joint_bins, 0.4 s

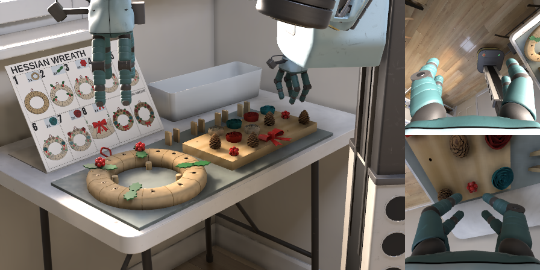R joints -44 11 72 91 45 -86 -6, -15 -606 102, 0 0 -100, 46 -89 0, 34, tips 19 -25 131, 19 25 131, -19 25 131, -19 -25 131. L joints 120 69 -106 110 104 -98 131, 427 306 443, 0 0 -100, 0 -100 0, 112, tips 19 66 131, 19 -66 131, -19 -66 131, -19 66 131. Torso joints 810. Base. Camera 341 1298 754, -4 -93 -37, -100 5 -1

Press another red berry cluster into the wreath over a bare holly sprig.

135 129 120 113 122 141 124 76 128 128 128 128 128 128 128 128 128 128 128 128 128 128 128 128 128 128 128 255 128 128 128 128 128 128 128 128 128 128 128 128 128 128 128 128
